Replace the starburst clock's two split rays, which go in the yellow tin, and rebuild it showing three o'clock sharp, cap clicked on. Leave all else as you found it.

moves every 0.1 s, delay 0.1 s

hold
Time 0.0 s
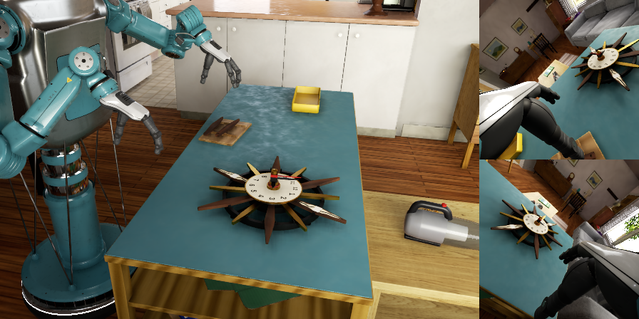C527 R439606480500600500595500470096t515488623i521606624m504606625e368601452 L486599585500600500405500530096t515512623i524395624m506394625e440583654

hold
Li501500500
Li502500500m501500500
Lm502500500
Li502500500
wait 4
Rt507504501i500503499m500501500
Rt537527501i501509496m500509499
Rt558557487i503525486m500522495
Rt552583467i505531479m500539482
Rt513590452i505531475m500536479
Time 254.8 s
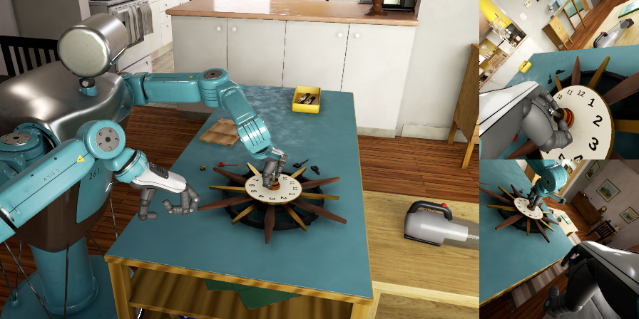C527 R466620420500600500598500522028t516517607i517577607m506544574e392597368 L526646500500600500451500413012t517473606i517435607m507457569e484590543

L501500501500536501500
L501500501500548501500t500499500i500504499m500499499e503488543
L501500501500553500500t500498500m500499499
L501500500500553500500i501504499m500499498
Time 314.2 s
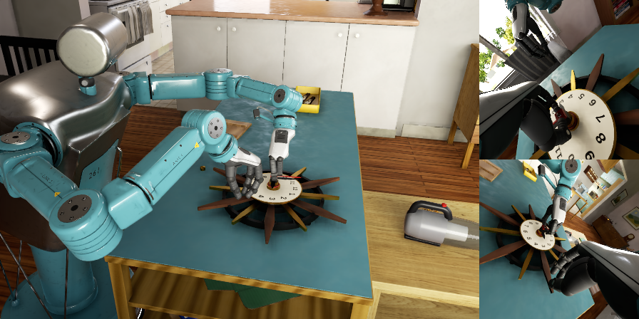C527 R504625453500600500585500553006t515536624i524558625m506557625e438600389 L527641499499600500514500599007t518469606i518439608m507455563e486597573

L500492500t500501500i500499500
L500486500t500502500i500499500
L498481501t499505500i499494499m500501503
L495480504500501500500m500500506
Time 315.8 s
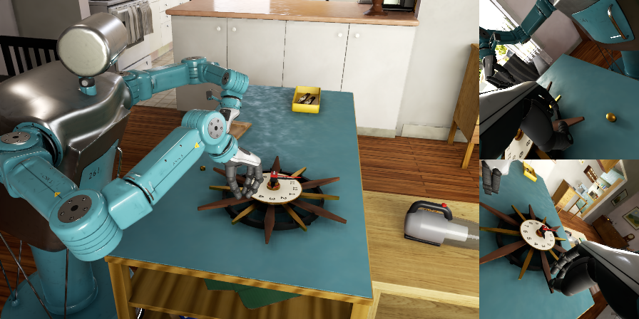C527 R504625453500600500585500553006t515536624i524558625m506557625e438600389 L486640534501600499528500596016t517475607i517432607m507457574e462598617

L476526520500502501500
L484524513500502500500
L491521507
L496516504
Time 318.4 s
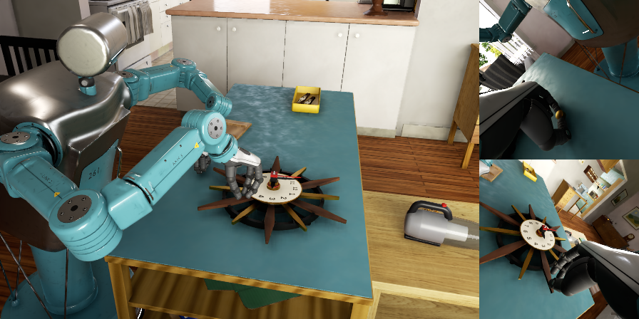C527 R503625453500600500585500553006t515536624i524558625m506557625e438600389 L474661543499600500531500595005t518469607i518440608m507457574e450603626

L500500501t500496498i500504498m500500497
L500495501t501495498
L501487500500499500500i501505498m500500497
L502480499t501498499i501503499m500500497
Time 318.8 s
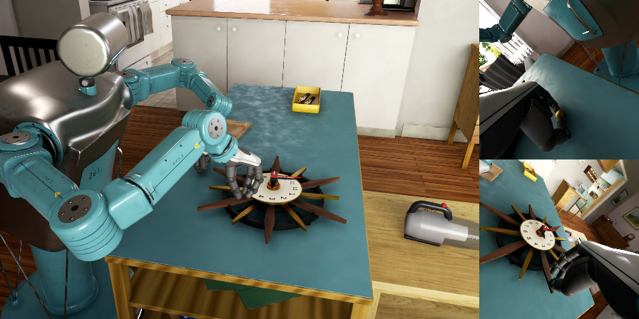C527 R504625453500600500585500553006t515536624i524558625m506557625e438600389 L474660543499600500531500595004t518468606i518440607m507457572e450603626

L507474495500495500500m500500497
L514467489500490500500m500500497
L522464482500484500500i500503499m500500497e514489492
L530466476500478500500e520487487
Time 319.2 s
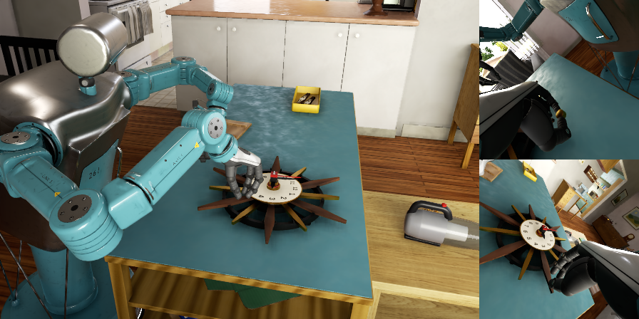C527 R504625453500600500585500553006t515536624i524558625m506557625e438600389 L478648540499600500520500598004t518467606i519440608m507456568e451600625

L536471472500473500500
L540475469500470499500
L542480467500469499500i501504498m500499500
L543484466500468499500t500497499m500499499
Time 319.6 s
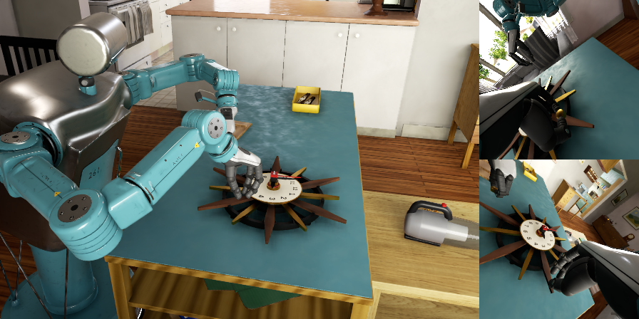C527 R504625453500600500585500553006t515536624i524558625m506557625e438600389 L493636528499600501481499598004t518467606i518440608m507456566e461595618

L544488466500467499500i501505498m500499498e529487467
L544490465499467499500t500496498e528485462
L543494466499467499500i501506497m500500498e527487457
L542499467500468499500e525489454
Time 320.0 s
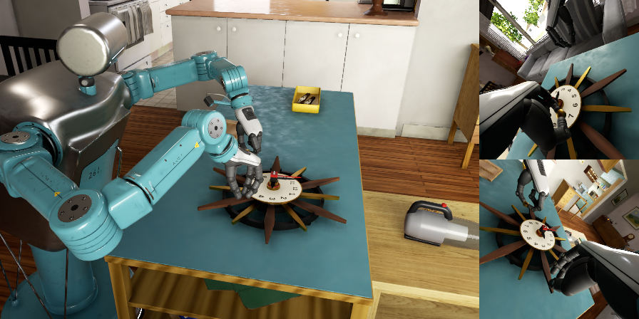C527 R504625453500600500585500553006t515536624i524558625m506557625e438600389 L511631513499600500439499579004t518467606i518440608m507455564e473590603

L538504471500472499500t500495498i501507497
L531508476500477499500m500499499
L521512484500484499500
L511515492500491499500
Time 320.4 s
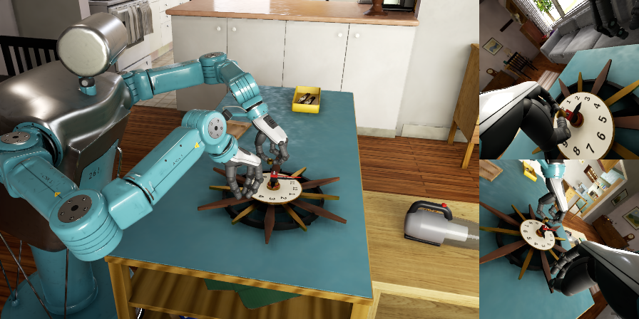C527 R504625453500600500585500553006t515536624i524558625m506557625e438600389 L525632501499600499414499551004t518467606i518440608m507455563e482587585

L504513498t500496498i501506497
Lt500498499i501504498
Lm500501502
hold
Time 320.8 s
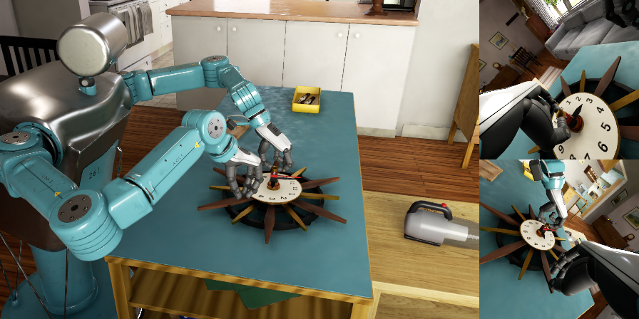C527 R504625453500600500585500553006t515536624i524558625m506557625e438600389 L527636500500600500411500546005t518467606i518440608m507454563e483589582

Lm500501503
L500501500
L500502500
L500503499
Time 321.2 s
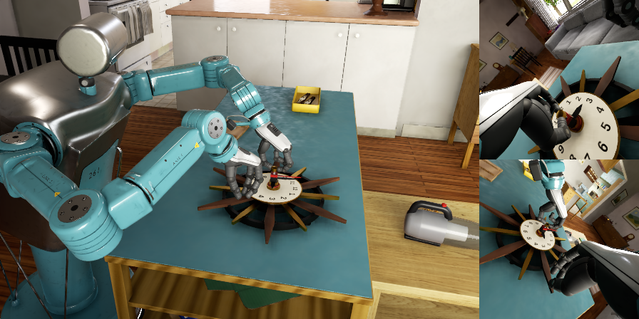C527 R504625453500600500585500553006t515536624i524558625m506557625e438600389 L527636500500600500411500546004t518467606i518440608m507456566e483589582

L499504499501500500500
L499505500
L500506500
L500507500m500500501
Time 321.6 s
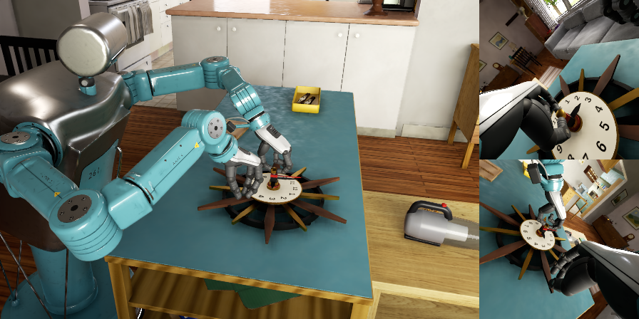C527 R504625453500600500585500553006t515536624i524558625m506557625e438600389 L527638500500600500411500546004t518467606i519441607m507456566e483590581

L500505500i500502499
L500500500
Lt500498499i500503499m500500499
hold
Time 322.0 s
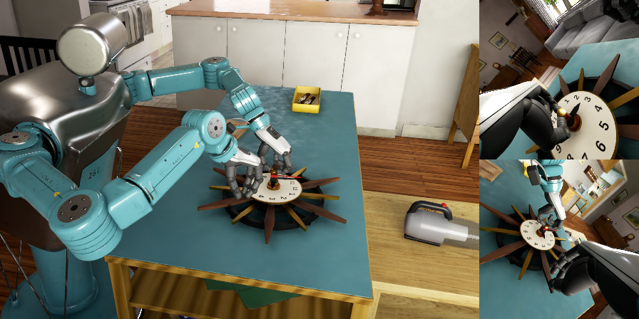C527 R504625453500600500585500553006t515536624i524558625m506557625e438600389 L527638500500600500411500546003t518467606i518441607m507456567e483590581

Lm500500498
hold
hold
Lt500499500i500502500
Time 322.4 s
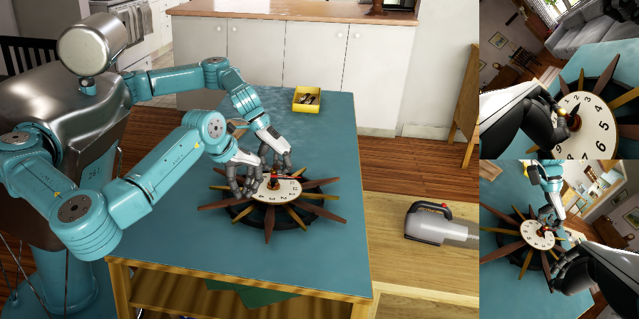C527 R504625453500600500585500553006t515536624i524558625m506557625e438600389 L527638500500600500411500546003t518467606i518441607m507456565e483590581

Li500501500
Lt500501500i500499500
Lt500502500i500499500
Lt500503500i500498499
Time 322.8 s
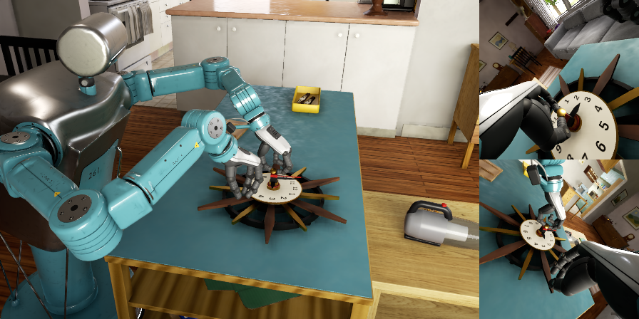C527 R504625453500600500585500553006t515536624i524558625m506557625e438600389 L527638500500600500411500546004t518467606i518441607m507456565e483590581

Lt500503501i500497500
Lt500506501i499493500m500500502
Lt499505500m500501505
Lm500500506
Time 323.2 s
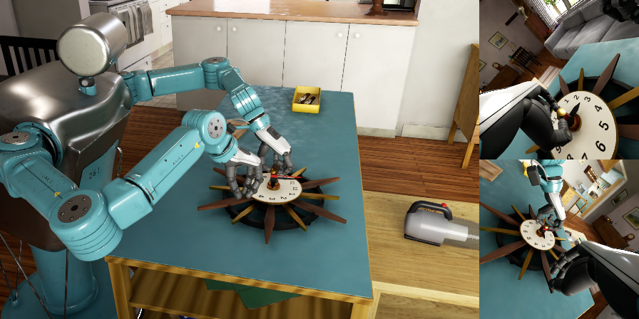C527 R504625453500600500585500553006t515536624i524558625m506557625e438600389 L527638500500600500411500546011t518472607i518436607m507456566e483590581

Lm500500506
L500498501i500499501m500500505
L500493501
L500487500
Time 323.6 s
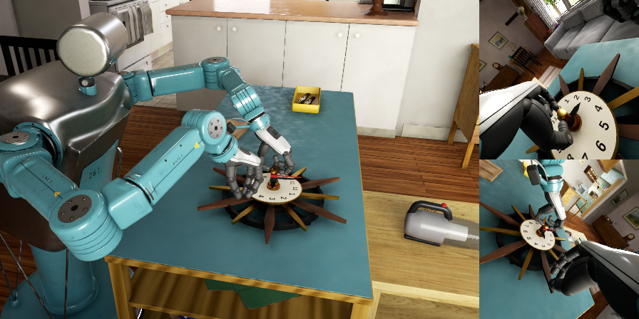C527 R504625453500600500585500553006t515536624i524558625m506557625e438600389 L527638500500600500411500546015t517474606i517433608m507456573e483590581

L500482500
L500480500
L500482500
L500486500
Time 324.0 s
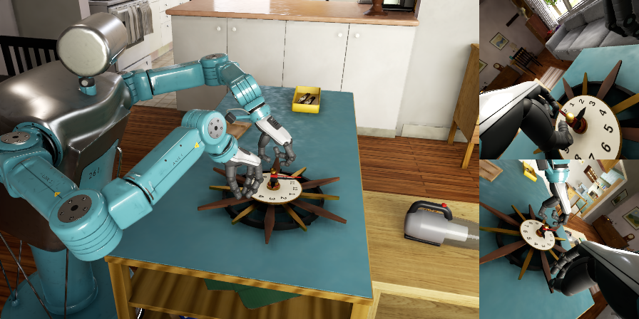C527 R504625453500600500585500553006t515536624i524558625m506557625e438600389 L527630500500600500411500546015t517474606i517432608m507456574e483587581

L500491499
hold
L500500500
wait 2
Lt505497502i499495502m499500502
Lt528483503i499479509m499499518
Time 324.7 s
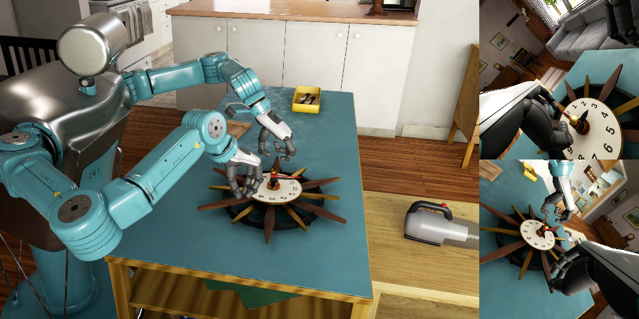C527 R504625453500600500585500553006t515536624i524558625m506557625e438600389 L527627500500600500411500546015t517474606i517432608m507456574e483585581

Lt545465495i502452506m497467547
Lt544448480i504439494m498414542
Lt521442468i510447481m499395510
Lt496450469i509470482m501419482
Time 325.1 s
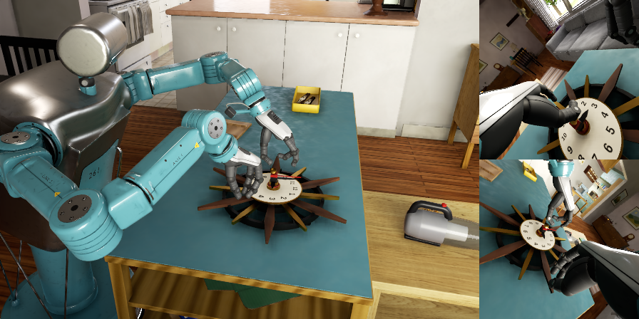C527 R504625453500600500585500553006t515536624i524558625m506557625e438600389 L527627500500600500411500546022t560446605i518388616m504429621e483586581

Lt489470479i506492493m501472486
Lt491489493i500505505m500496497
Lt497508506i493528521m499523514
Lt493523514i491559527m500574511
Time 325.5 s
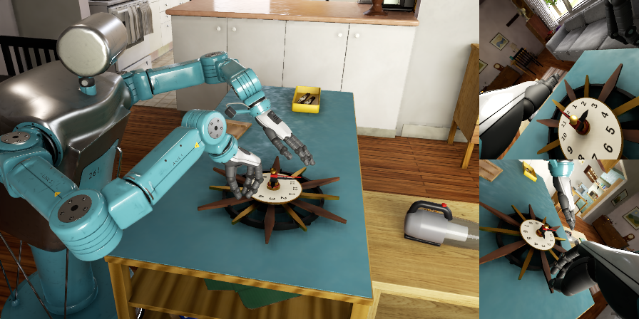C527 R504625453500600500585500553006t515536624i524558625m506557625e438600389 L527627500500600500411500546025t559397573i526362602m504353609e483586581

Lt482537513i493578519m501594482
Lt469545502i498569505m502578457
Lt471538496i501541496
Li501514497m501509479
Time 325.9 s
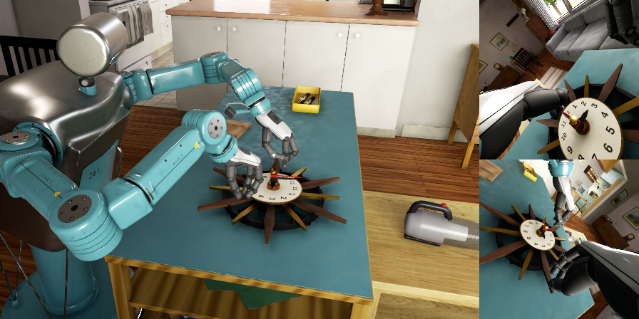C527 R504625453500600500585500553006t515536624i524558625m506557625e438600389 L527627500500600500411500546000t542430588i516436628m505447600e483586581

Lt490511496i500505499m501502493
Li500502500m501500494
L499501500498500498500t499502498
L498501501496500494500t499501498m500500497
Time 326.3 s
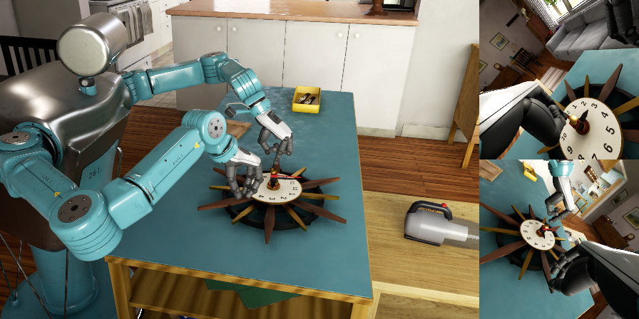C527 R504625453500600500585500553006t515536624i524558625m506557625e438600389 L527627500500600500411500546000t522455582i517452625m506456577e483586581

L498501502495500490500
L497502502493499486500
L497502502493499486500e495507516
L497502501494500489500
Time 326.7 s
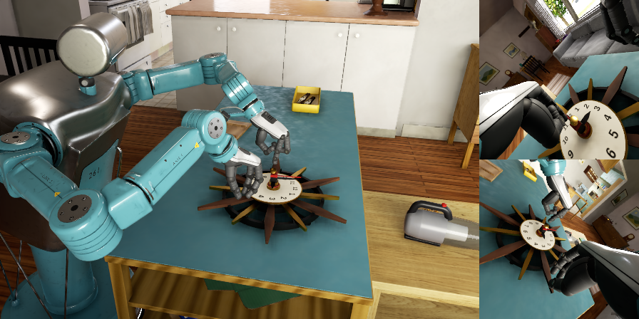C527 R504625453500600500585500553006t515536624i524558625m506557625e438600389 L527628500514599493412515545000t521456580i518454624m506456574e482588586

L498500500496501493500
hold
hold
L500501500
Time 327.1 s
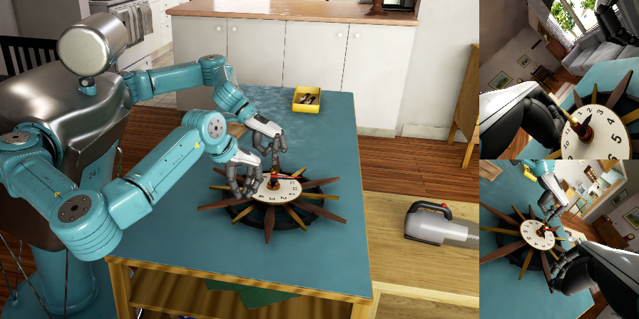C527 R504625453500600500585500553006t515536624i524558625m506557625e438600389 L526628500524596487415528544000t521456580i518454624m506456574e480590590

L500503500
L500505500
L500507500
L499508500
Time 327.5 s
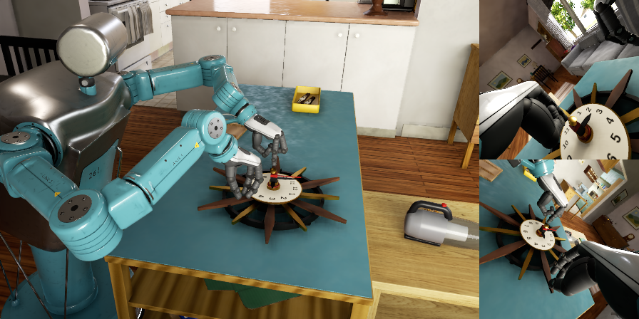C527 R504625453500600500585500553006t515536624i524558625m506557625e438600389 L526629500524596487415528544000t521456580i518454624m506456574e480591590

L499507500
L500507500i499498501
L500509500
L500510501
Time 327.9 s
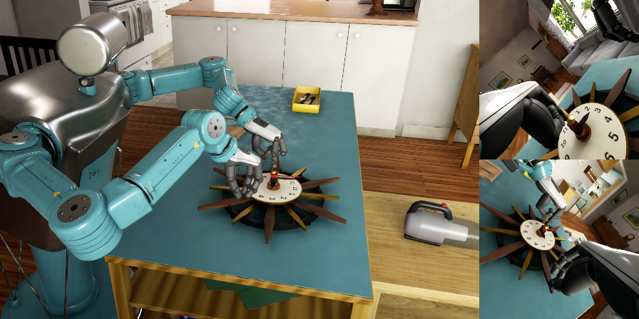C527 R503625453500600500585500553006t515536624i524558625m506557625e438600389 L526631500525596486415528544000t521456580i517452625m506456574e481592590

L499511501501500501500i500502499
L498512500i500502499
L499509499i500503499
L499507501i500498501
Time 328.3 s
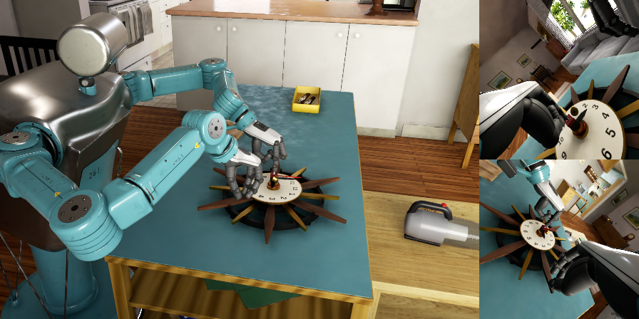C527 R504625453500600500585500553006t515536624i524558625m506557625e438600389 L526634500525596487415528544000t521456580i517451625m506456574e481593590

hold
L500507500i500501500
Li500504499
L499507500
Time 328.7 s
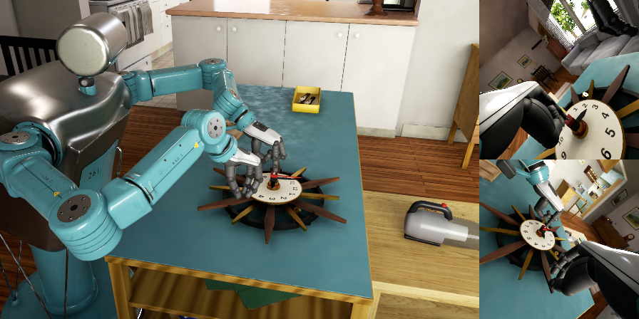C527 R503625453500600500585500553006t515536624i524558625m506557625e438600389 L526634500525596487415529544000t521456580i517448626m506456574e481594590

hold
Li501508498
Li501509497
L497503499
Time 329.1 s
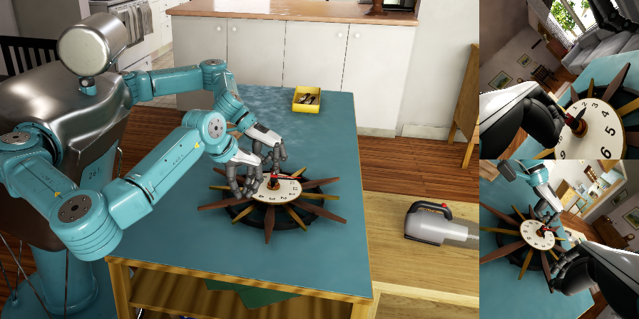C527 R504625453500600500585500553006t515536624i524558625m506557625e438600389 L527635501525596487415528544000t521456580i516447626m506456574e481594590

L497505499e500498499
L497507499
L497508500
L497509500i502510497
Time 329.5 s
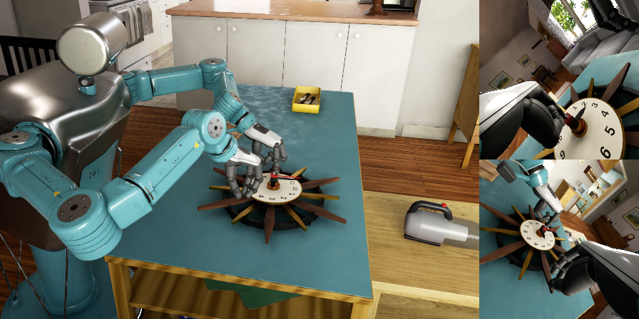C527 R503625453500600500585500553006t515536624i524558625m506557625e438600389 L527635501526596487415529544000t521456580i516447626m506456574e481594590

Li502511497
Li502511496
Li502513495
hold
Li502513495
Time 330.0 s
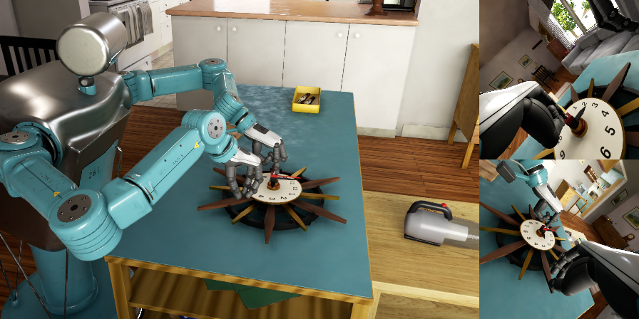C527 R503625453500600500585500553006t515536624i524558625m506557625e438600389 L527635501526596487415529544000t521456580i516447626m506456574e480594591

L497510499i502514495
L496512500
L496514500i503514495
L496516500i503516494
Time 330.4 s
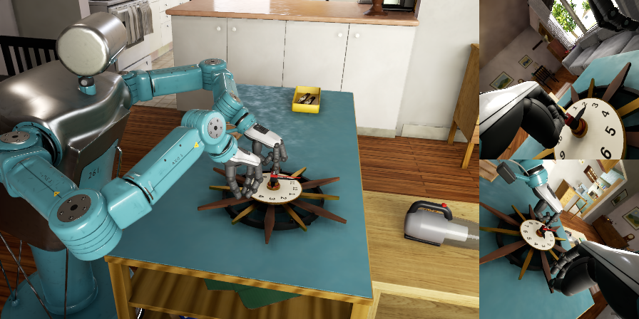C527 R503625453500600500585500553006t515536624i524558625m506557625e438600389 L527636501527595487415530544000t521456580i516448626m506456574e480594591

Li503517493
Li502518492
hold
Li502518492
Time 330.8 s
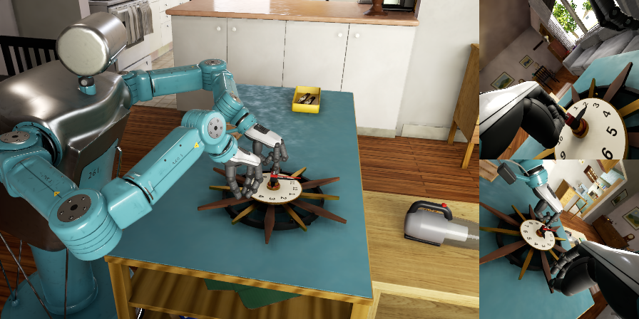C527 R503625453500600500585500553006t515536624i524558625m506557625e438600389 L527636501527595486415530543000t521456580i518450625m506456574e480594591

hold
L495517500
L494518500
L494520500
L494522501i504519492
L495523501
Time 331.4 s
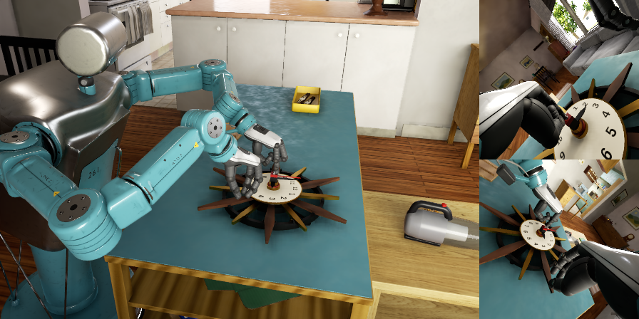C527 R503624453500600500585500553006t515536624i524558625m506557625e438600389 L527636501528595486415531543000t521456580i517449625m506456574e480595591

Li504520491
hold
Li504519491
Li504520491
hold
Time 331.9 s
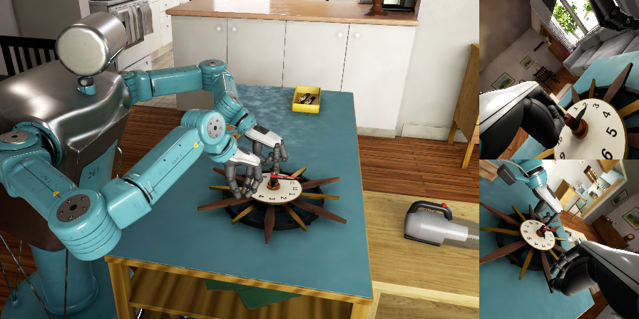C527 R503625453500600500585500553006t515536624i524558625m506557625e438600389 L527636501528595485416531543000t521456580i517451625m506456574e480595591

L493523501
hold
L493523502
L492523502
hold
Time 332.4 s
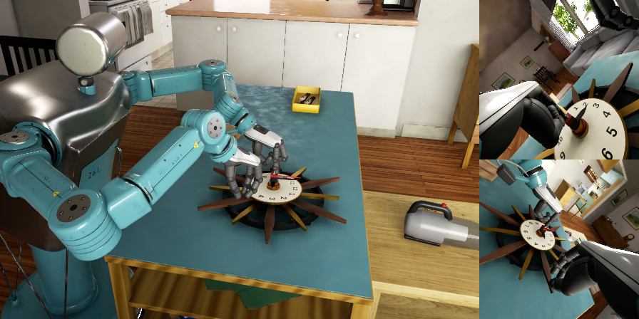C527 R503625453500600500585500553006t515536624i524558625m506557625e438600389 L527636501528595485416531543000t521456580i517451625m506456574e480595591

hold
L493523501
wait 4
L493523500i504521490
L492523499
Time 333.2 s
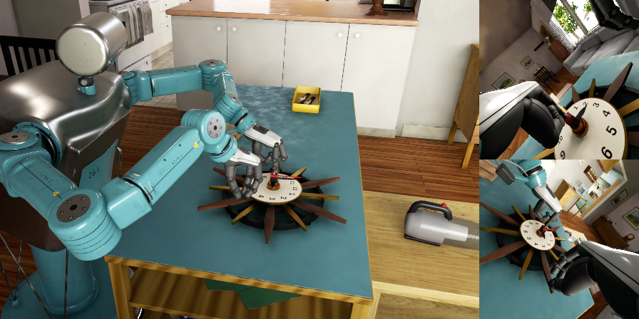C527 R503624453500600500585500553006t515536624i524558625m506557625e438600389 L527636501528595485415532543000t521456580i517451625m506456574e480595592

L492523498
L493523498i505523489
L494523497i505524489
L494523497
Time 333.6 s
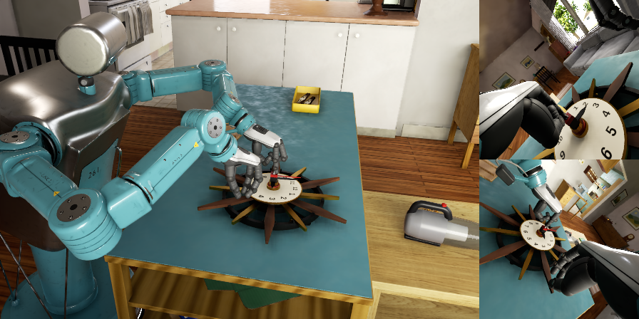C527 R503624454500600500585500553006t515536624i524558625m506557625e438600389 L527636501528595486415532543000t521456580i517450625m506456574e480595591

L495523498i505524489
L494523498
L494523499
L494523500
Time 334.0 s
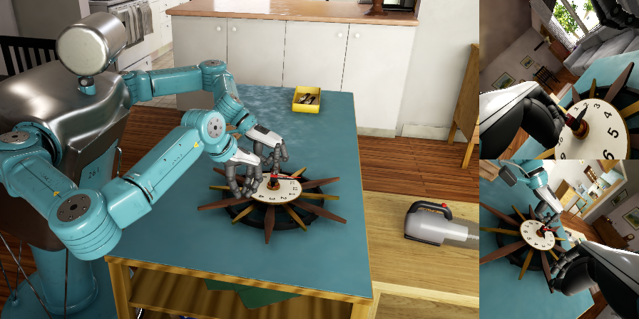C527 R503624454500600500585500553006t515536624i524558625m506557625e438600389 L528636501528595486415531543000t521456580i517453624m506456574e481595591

L494523501
L493523502i504520490
hold
L492523502i504520490
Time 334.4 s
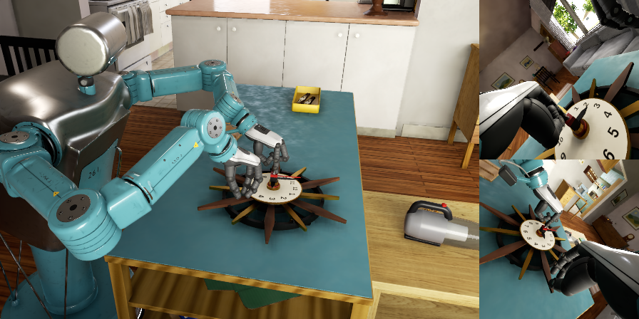C527 R503624453500600500585500553006t515536624i524558625m506557625e438600389 L528636501528595486416531543000t521456580i517453624m506456574e480595591

L491523502i504519491
hold
L492523500i504519491
L493523499
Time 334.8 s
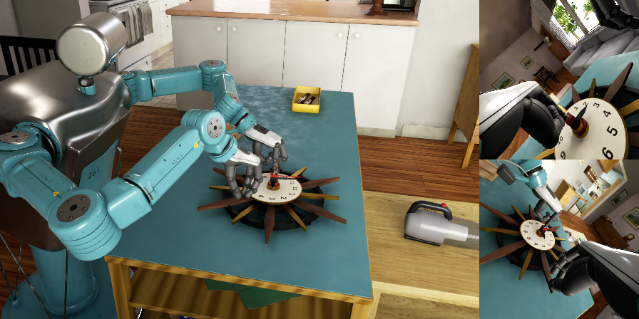C527 R503624453500600500585500553006t515536624i524558625m506557625e438600389 L527636501528595486415531543000t521456580i517452625m506456574e480595591

hold
L494523499
Li504520490
Li504520490
hold
L493520500
L493515500
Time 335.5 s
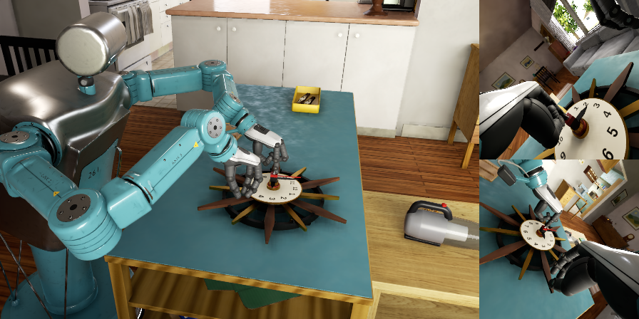C527 R503624454500600500585500553006t515536624i524558625m506557625e438600389 L528636501528595486415531543000t521456580i517452625m506456574e480595591

L493508500
L494500499e500493499
L494493499i505522490
L494485499
